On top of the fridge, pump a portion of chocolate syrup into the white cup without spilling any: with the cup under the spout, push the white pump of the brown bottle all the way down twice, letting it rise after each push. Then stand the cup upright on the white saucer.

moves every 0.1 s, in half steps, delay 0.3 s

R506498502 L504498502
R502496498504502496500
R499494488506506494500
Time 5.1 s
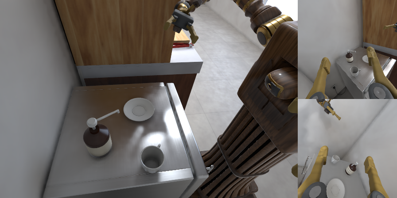C545 R533560384487506401406467511100e606537480 L557549278412511546545492589100e631488302

R492492465513512487500
R485492445519518481500
R479496427526522476500
R477504416528524474500
R478520410528524472500
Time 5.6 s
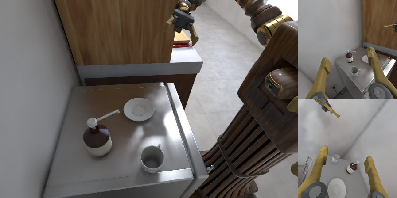C545 R531560381483511402405471513100e605534478 L557549278412512546545492589100e631488302

R478534404526526472500
R478554402526524474500
R480574401524522475500
R484590405521520477500
R488602411517518481500
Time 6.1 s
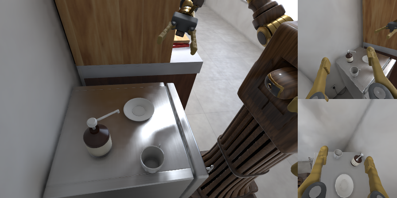C545 R526564362472535411404487525100e598516462 L557549278412512546545492589100e631488302

R491610419513514485500
R495616426511510489500
R496620432509508491500
R498624436506508492500
R500626440504506494500
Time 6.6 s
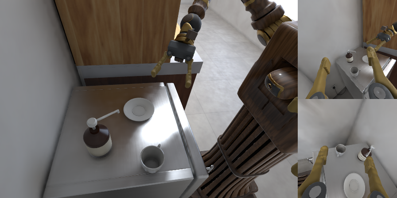C545 R522584342468552421407497536100e583516442 L557549278412512546545492589100e631488302

R502628444502504496500
R503624450502504498500
R503614456502504498500
R504592466
R506568476
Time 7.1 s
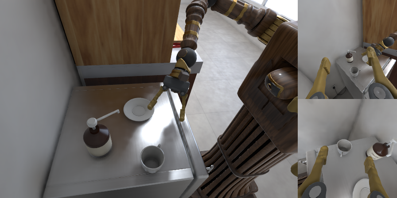C545 R521610328467557425408500540100e566539433 L557549278412512546545492589100e631488302

R505540488
R506520496
hold
hold
hold
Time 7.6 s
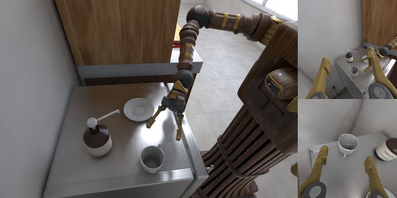C545 R520626322467558426409500541100e561558428 L557549278412512546545492589100e631488302

hold
hold
R508502501
R510502501
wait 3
R504510492
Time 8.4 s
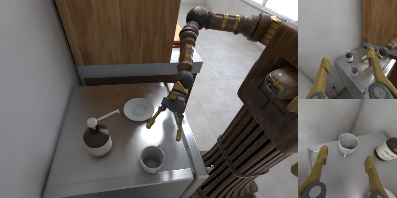C545 R520627322466558426409500541100e561560428 L557549278412512546545492589100e631488302

R499522484
R490542465
R481556451
R479564445500500498500
R481562447
R487552455
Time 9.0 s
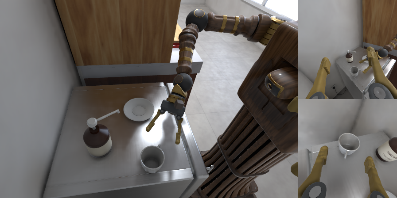C545 R519630319466558426409500541100e560562425 L557549278412512546545492589100e631488302

R490542463502500500500
R494530470
R496522476
R503514486
R506510496
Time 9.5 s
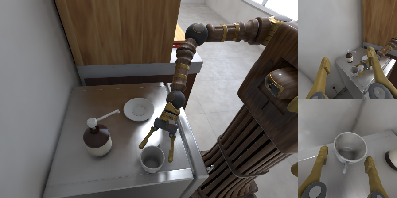C545 R514642308467558426409501541100e559571410 L557549278412512546545492589100e631488302

hold
R510504505500500500460
R512504505500500498460
R512504505500500498460
R512504503500500498460
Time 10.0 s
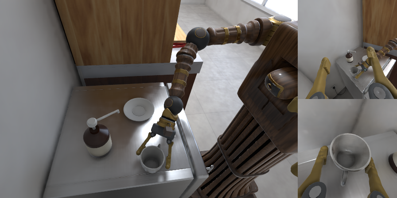C545 R512644304467559426409500541100e560572405 L557549278412512546545492589100e631488302

R512504503500500500460
R512504503500500500490
R512504503500500500490
R510504503500500498490
hold
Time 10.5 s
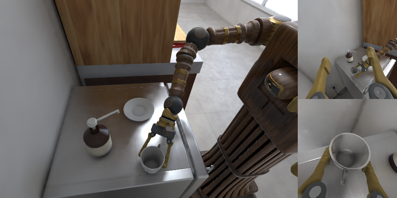C545 R512644304467559426409500541078e560572405 L557549278412512546545492589100e631488302

hold
hold
R512504505
hold
hold
hold
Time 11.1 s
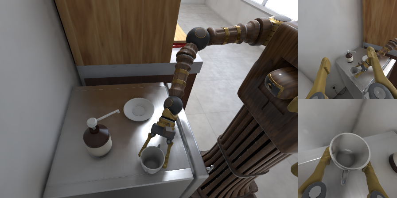C545 R512644304468559426409501540078e560572405 L557549278412512546545492589100e631488302

R505494510500502500500
R495486520500506500500
R476480539500514500500
R454484561500524498500
R435490582500532498500
R424496593500536500500
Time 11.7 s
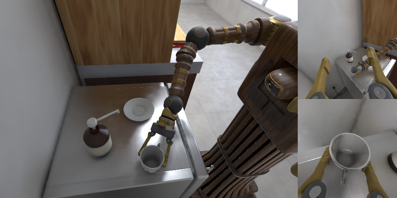C545 R511643305466558426409500542078e560571406 L557549278412512546545492589100e631488302

R420502599502538500500
R422506597502538500500
R435510584502534498500
R454516567500526500500
R473522546500516500500
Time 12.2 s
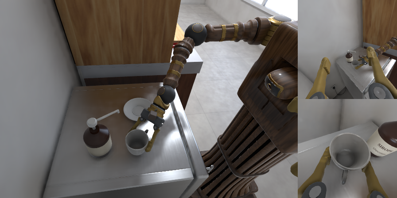C545 R496641321451559435420501560078e560572416 L557549278412512546546492589100e631488302

R490526529
R501522516
hold
hold
hold
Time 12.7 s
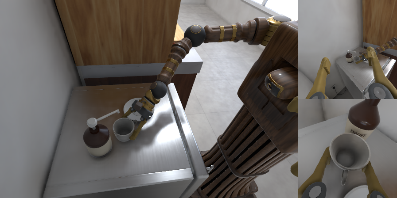C545 R483644335441559445432500574078e560575419 L557549278412512546545492589100e631488302

R516508503500500498522
hold
hold
hold
R516504503
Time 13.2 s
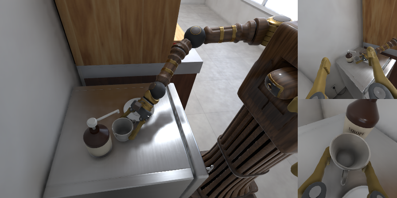C545 R482645335440558445432500574084e560576419 L557549278412512546545492589100e631488302

R518496507
R521482511
R531456518
R537432524502502500500
R538408526500504500500
R535394524500504500460e501416516
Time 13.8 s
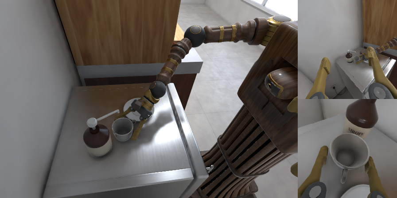C545 R483643336440558445432501574100e561575420 L557549278412512546545492589100e631488302

R523380515498508502460e502410504
R513374509498510502460e503414492
R500376496498512504460e502422474
R485388485498514504460
R464414468498516504460
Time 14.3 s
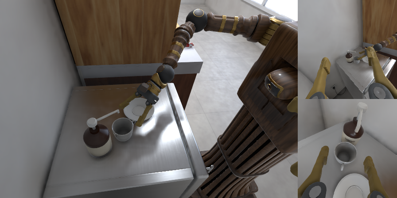C545 R488623341438557446435500576090e562561431 L557549278412512546546492589100e631488302

R443444452498518504465
R424476439498518504500
R414498432498518504500
R420508435498516504500
R432508440498514506500
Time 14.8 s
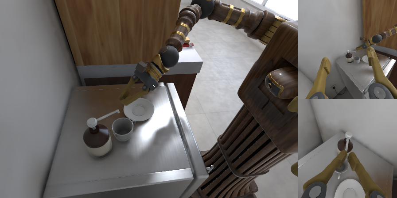C545 R482601336431554452443500582000e562546424 L557549278412512546545492589100e631488302

R453502453498510506500
R476502470498508504500
R497504488
hold
hold
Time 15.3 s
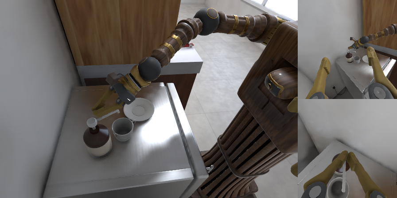C545 R463601322425552460453500588000e561553396 L557549278412512546545492589100e631488302

hold
hold
R524496508
hold
R524500508
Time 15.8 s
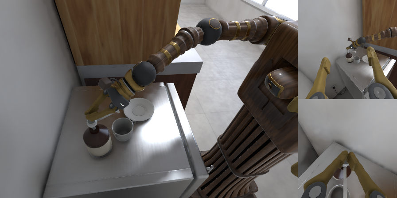C545 R459602320424551461455500589000e562558390 L557549278412512546545492589100e631488302

R523508509
R523522509
R525538510500500500500
R526548508
R526544508
R527540510502500498500 L502500498
R527532510
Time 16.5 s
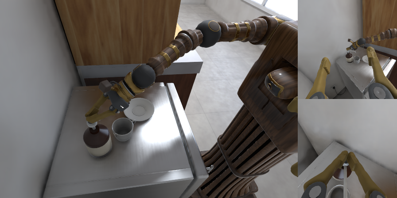C545 R459605320424551461454500589000e562560389 L557549278412512546545492589100e631488302

hold
hold
hold
hold
hold
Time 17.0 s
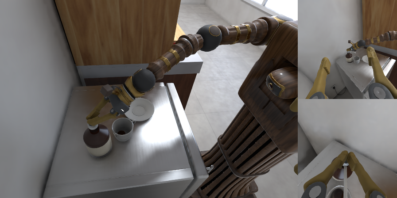C545 R459608320423550460454500589000e563563388 L558548278412511546545492589100e631488302

R525532510
hold
hold
R526524508
R526512508
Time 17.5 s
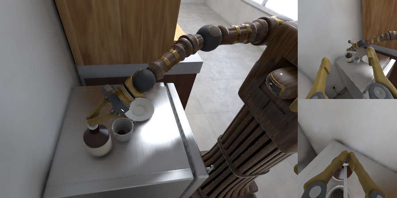C545 R459608320423550460454500589000e563563388 L558548278412511546545492589100e631488302

R526494508500500498500
R526474508
R526464508
R526470508
R526478508
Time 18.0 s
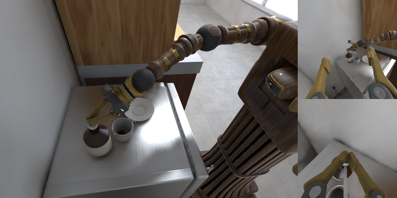C545 R459608320424551461454500589000e563562388 L558549278412511546545492589100e631488302

hold
R526500508
R524514508
R526532508
R525544510
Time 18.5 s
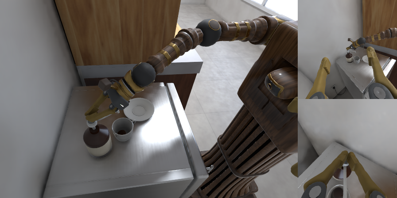C545 R459603320424551461454501589000e562559390 L557549278412512546545492589100e631488302

R527544510502500500500
R527542510502500498500
R527534510
hold
hold
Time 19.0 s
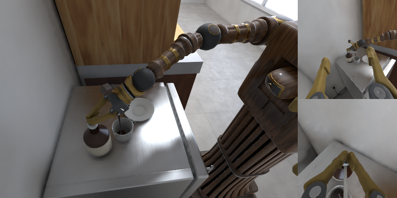C545 R459608320423550460454501589000e563562388 L558548278412511546545492589100e631488302

hold
R527520510
R527504510
R525476510502502498500
R527448510
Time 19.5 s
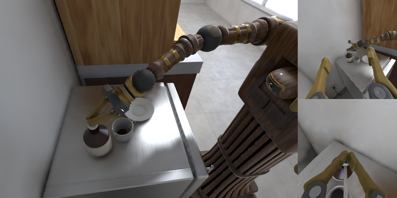C545 R459608320423550460454500589000e563563388 L558548278412511546545492589100e631488302

R535442514500502502500
R547450523500502502540
R566472536500502502540
R581492549500502500540
R599506558500502500540
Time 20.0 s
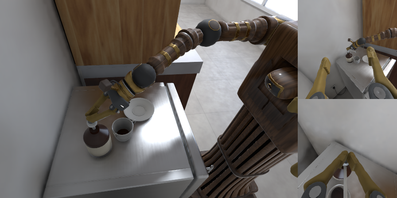C545 R460602320423551461455500589000e562557391 L557549278412512546546492589100e631488302

R610510567500504500540e500474588
R616522569502504498540e503490586
R614538567502504498532e501508572
R603566559
R585592547502502496500
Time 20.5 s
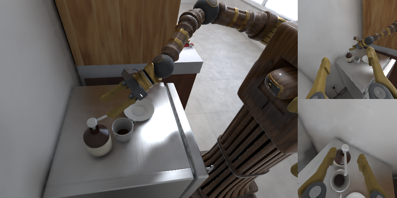C545 R475599329422550462456500590068e561545410 L557549278412512546546492589100e631488302

R566610534
R547616523502502496500
R533598516502502496500
R521572509
R514542507
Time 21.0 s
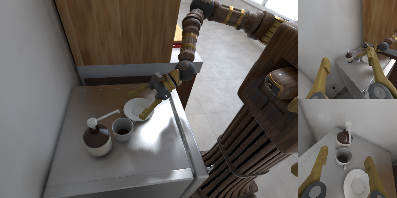C545 R495613341422551464458500591100e562549426 L557549278412512546546492589100e631488302

hold
hold
hold
hold
hold
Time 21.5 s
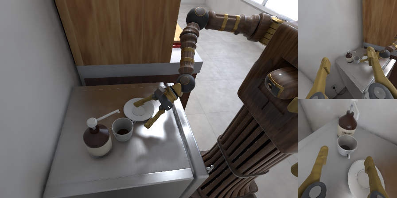C545 R499628343422552465459500591100e561559426 L557549278412512546545492589100e631488302

hold
R504498500
hold
hold
R496506498
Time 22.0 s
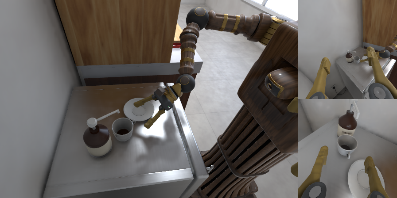C545 R499628343422552465459500591100e561559426 L557549278412512546545492589100e631488302

R486516493
R469536484500498498500
R457552477
R451558475502498498500
R453556477502500498500
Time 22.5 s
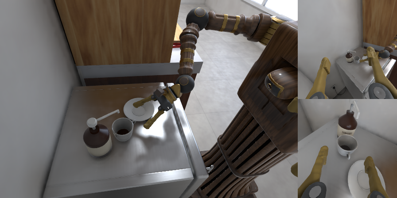C545 R498629343422552465459500591100e560560425 L557549278412512546545492589100e631488302

R459544479
R467534484500500498500
R475524488
R480518493
R490510495
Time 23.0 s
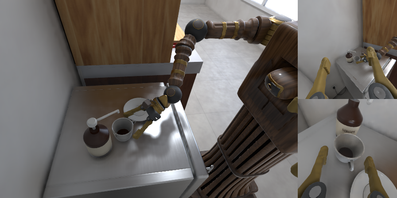C545 R487640337424554465458500591100e559569415 L557549278412512546545492589100e631488302

hold
hold
R506502502500500500460
R506502502500500500460
R506502502502500500460
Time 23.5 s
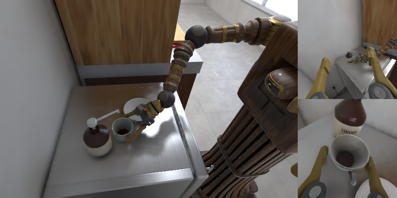C545 R482644335424554465458500591100e560572411 L557549278412512546545492589100e631488302

R506500502502500500460
R506500502502500500490
R506500504500500500490
R506500504500500500490
hold
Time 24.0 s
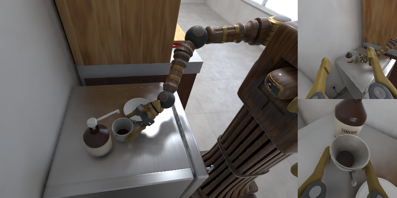C545 R482644335424554465458500591081e560572410 L557549278412512546545492589100e631488302

hold
hold
hold
R507490508502502500500
R511478517502506500500
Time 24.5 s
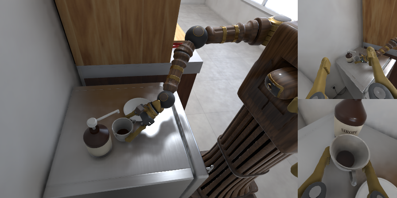C545 R482644335424554464458500591081e560573411 L557549278412512546545492589100e631488302

R518458535500514500500
R527450554500522500500
R537456578500532500500
R544474597500540500500
R547488607500544500500
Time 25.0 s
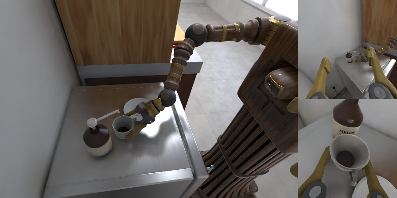C545 R483641337423554467461500592081e559570413 L557549278412512546545492589100e631488302

R547496607500546500500
R544502597500542500500
R539508583502536500500
R528516560502526500500
R520520539
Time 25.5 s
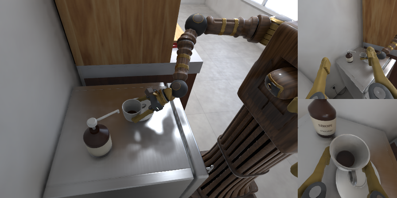C545 R491635357417554489487500599081e560565424 L557549278412512546546492589100e631488302

R513516519
R507506508500502500500
R506500502
hold
hold
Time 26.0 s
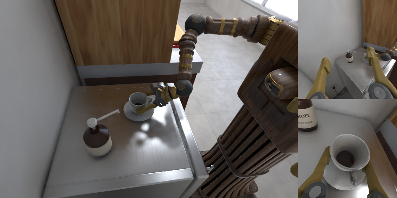C545 R496639369416554504505500600081e561567429 L557549278412512546545492589100e631488302

R504506502
R506514504
R506520504
R506518502
hold
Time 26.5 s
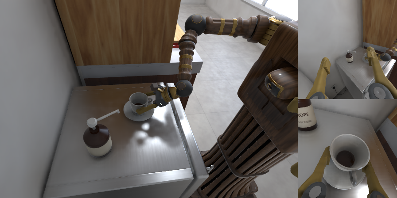C545 R496639369416554504505500600081e561567429 L557549278412512546545492589100e631488302

R504504500
hold
hold
hold
R504502500500500500519
